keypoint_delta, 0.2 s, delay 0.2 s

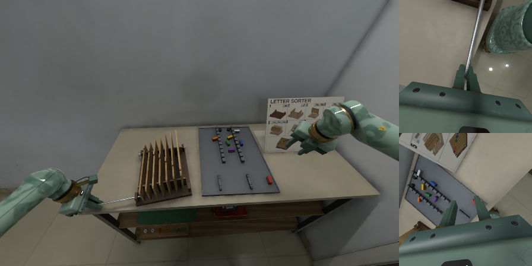R 374 407 363, 0 94 35, 77 22 -60, 40. L -403 584 218, 26 97 5, 20 0 -98, 7. Base. Head 0 42. Camera 1399, 0 67 74, 100 0 0

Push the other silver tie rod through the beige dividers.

L510500502498499507501499494 B500500500 E500501
